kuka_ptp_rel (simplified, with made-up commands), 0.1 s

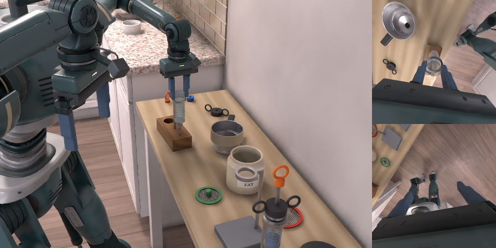R joints 134 55 -98 127 -52 98 -107, 293 -196 430, 0 0 -100, 0 -100 0, 110. L joints 76 107 -88 135 -95 79 160, 249 410 201, 0 0 -100, -74 -67 0, 35. Torso joints 455. Base. Camera 687 -806 847, -28 82 -51, 95 32 0

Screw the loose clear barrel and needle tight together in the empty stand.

L: PTP_REL {A1 -0.58, A2 0.06, A3 0.43, A4 -0.16, A5 0.09, A6 -0.17, A7 -11.93}
L: GRIP(25.2)
